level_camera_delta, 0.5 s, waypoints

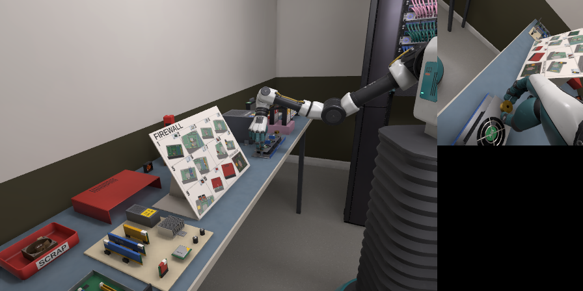R 176 424 1131, -1 100 0, -39 0 -92, 23, tips 15 29 125, 24 66 126, 7 67 126, -10 40 66, -21 39 60. Base. Camera 479, -2 34 94, 100 6 0

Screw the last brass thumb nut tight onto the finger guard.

R502500500500587499481t502513496i499491498m499491497r500500495l501501496 B500500500
